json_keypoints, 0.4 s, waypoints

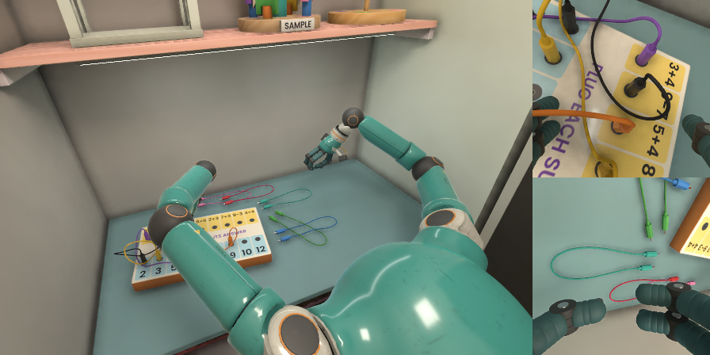R 604 -255 172, 34 41 -85, -10 91 40, 22, tips 0 -20 129, 12 19 131, -12 19 131. L 697 270 85, 20 53 -82, 98 -4 21, 108, tips 0 63 145, 12 -62 147, -12 -62 147. Base. Camera -77 373 716, 72 -44 -54, -55 -84 -4
{"right": {"points": [563.5, -304.9, 273.5, 606.1, -274.6, 163.5, 601.7, -236.1, 180.6], "thumb": [0.0, -20.5, 129.4], "index": [11.5, 19.0, 130.7], "middle": [-11.5, 19.0, 130.7]}, "left": {"points": [673.9, 206.1, 183.3, 759.7, 268.0, 98.0, 635.1, 272.5, 71.3], "thumb": [0.0, 62.8, 145.5], "index": [11.5, -61.7, 146.7], "middle": [-11.5, -62.1, 146.7]}, "base": [0.0, 0.0, 0.000]}

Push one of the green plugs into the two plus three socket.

{"right": {"points": [563.4, -304.9, 273.5, 606.0, -274.4, 163.5, 601.6, -236.1, 180.5], "thumb": [0.0, -19.7, 128.8], "index": [11.5, 19.2, 130.8], "middle": [-11.5, 19.2, 130.8]}, "left": {"points": [681.4, 155.5, 265.3, 766.8, 217.2, 179.3, 641.7, 221.8, 153.4], "thumb": [0.0, 62.3, 145.2], "index": [11.5, -62.0, 146.7], "middle": [-11.5, -61.7, 146.5]}}
